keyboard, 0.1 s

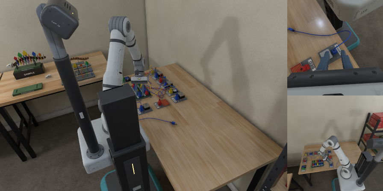R -86 779 1066, -5 82 -57, -100 -2 6, 31. Base. Camera 910, -4 60 80, 100 7 0

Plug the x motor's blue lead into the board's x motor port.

> d5 s4 i3 e6
